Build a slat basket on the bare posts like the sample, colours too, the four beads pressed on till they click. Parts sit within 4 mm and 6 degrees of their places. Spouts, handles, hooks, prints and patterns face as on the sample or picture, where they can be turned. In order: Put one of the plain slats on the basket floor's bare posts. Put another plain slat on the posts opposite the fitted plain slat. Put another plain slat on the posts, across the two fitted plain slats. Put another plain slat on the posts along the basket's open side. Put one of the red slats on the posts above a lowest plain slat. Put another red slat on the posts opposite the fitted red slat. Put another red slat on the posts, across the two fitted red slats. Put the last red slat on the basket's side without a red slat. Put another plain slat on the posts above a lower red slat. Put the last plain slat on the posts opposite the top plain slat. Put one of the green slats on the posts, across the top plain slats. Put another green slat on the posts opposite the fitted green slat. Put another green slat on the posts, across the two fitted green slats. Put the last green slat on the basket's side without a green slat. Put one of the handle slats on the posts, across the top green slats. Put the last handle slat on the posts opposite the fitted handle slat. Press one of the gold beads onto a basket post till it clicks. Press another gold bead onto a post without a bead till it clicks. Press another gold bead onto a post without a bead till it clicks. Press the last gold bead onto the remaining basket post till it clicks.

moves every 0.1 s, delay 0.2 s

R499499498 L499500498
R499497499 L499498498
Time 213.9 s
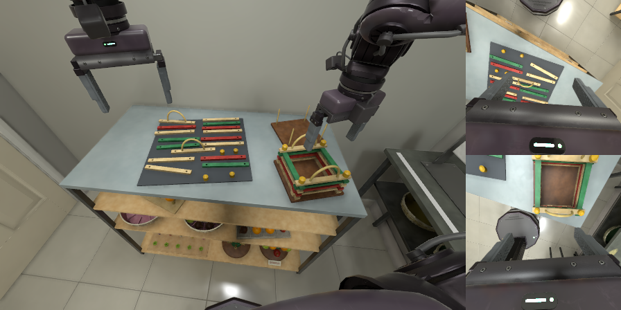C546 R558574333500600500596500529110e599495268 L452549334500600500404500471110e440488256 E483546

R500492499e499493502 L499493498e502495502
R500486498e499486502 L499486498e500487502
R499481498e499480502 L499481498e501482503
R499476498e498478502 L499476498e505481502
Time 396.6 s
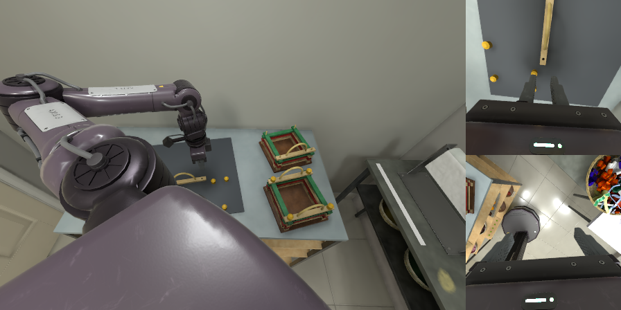C552 R618572219500600500564500423110e575493156 L464645351500600500481500598025e403551315 E550552

L470509493e489497478
L483508495
L493504498
L498501499
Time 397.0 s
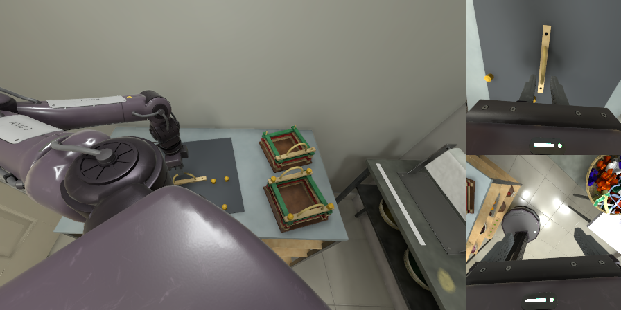C552 R618572219500600500564500423110e576493156 L448650348500600500482500598025e398549304 E550552

L499499499500501500500
hold
L500499498
L500501498
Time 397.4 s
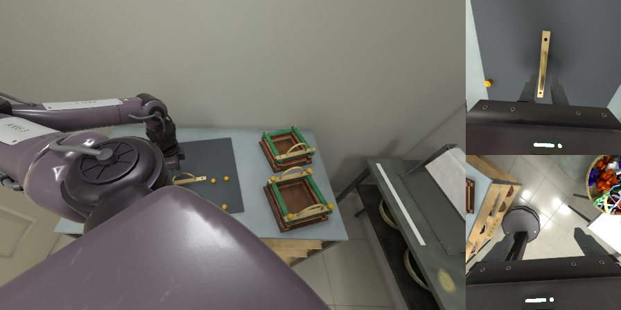C552 R618572219500600500564500423110e575493156 L447650348500600500482500598025e397549304 E550552

L500511498
L501522498
L501530499501500500500
Re500499501 L500532499e507506516
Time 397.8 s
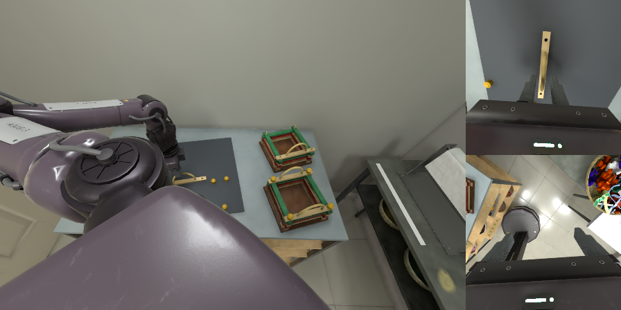C552 R618572219500600500564500423110e575493156 L447654348500600500482500598025e398549306 E550552

L499527499e508506513
L500520499e506504511
L499513499e507500511
L500508499e506497510
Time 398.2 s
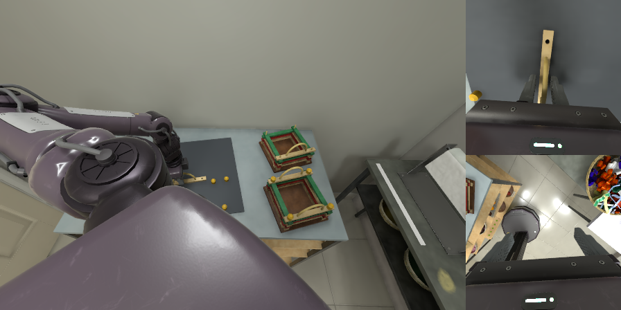C552 R618572219500600500564500423110e575493156 L447668348500600500482500598025e401551312 E550552

Le502499504
hold
hold
L500499499500501500474
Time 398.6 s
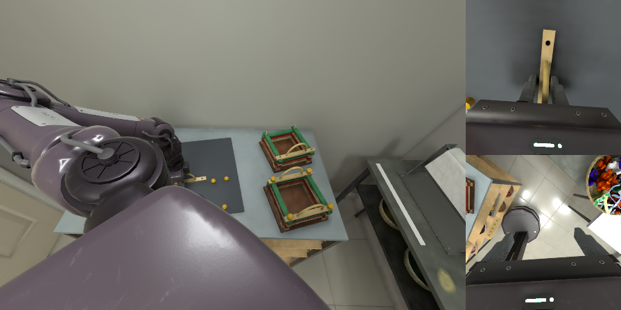C552 R618572219500600500564500423110e575493156 L447671348500600500482500598025e402551314 E550552

hold
hold
hold
hold
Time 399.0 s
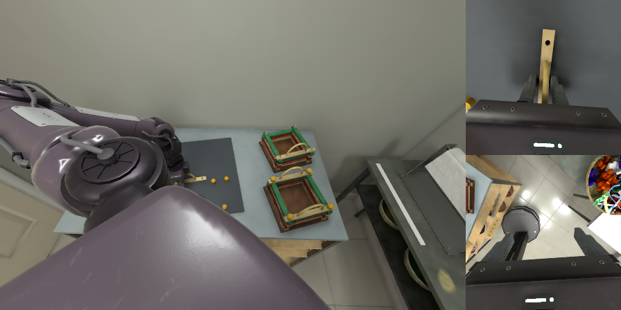C552 R618572219500600500564500423110e575493156 L447671348500600500483500599025e402551315 E550552

hold
hold
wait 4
L501499498
hold
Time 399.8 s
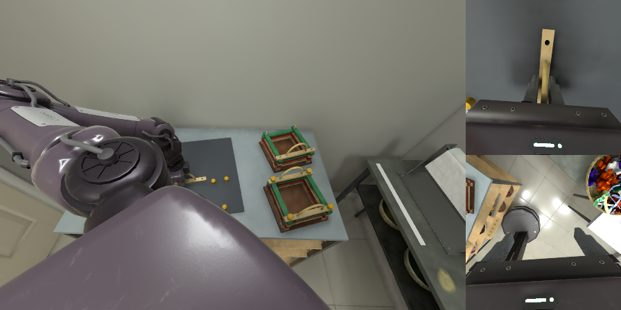C552 R618572219500600500564500423110e575493156 L447671348500600500483500599015e402551315 E550552

hold
hold
L499489500
L501478502500499500500
L509471514
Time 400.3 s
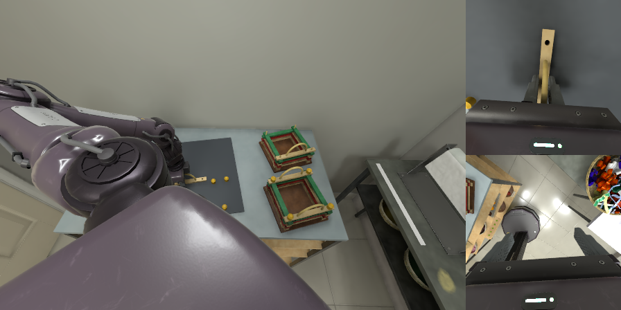C552 R618572219500600500564500423110e575493156 L447670347500600500483500599015e402550314 E550552

L518468528500498500500
L524472539
L526479543500498501500
L527483545500497500500
